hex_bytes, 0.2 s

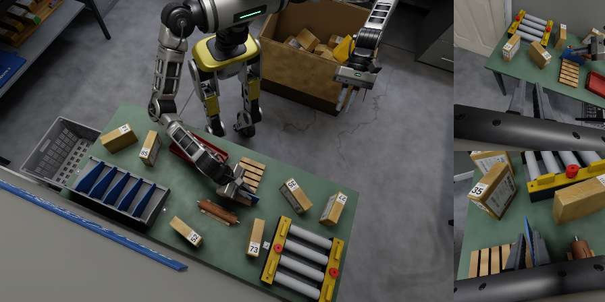R 110 899 218, 67 68 -29, -39 -1 -92, 14. L 399 703 455, -19 68 -71, -97 0 25, 14. Base. Camera 987, 3 92 39, 100 -4 0

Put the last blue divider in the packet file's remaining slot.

7F77FE82F800800800DF1800800800800800800DF1800800800
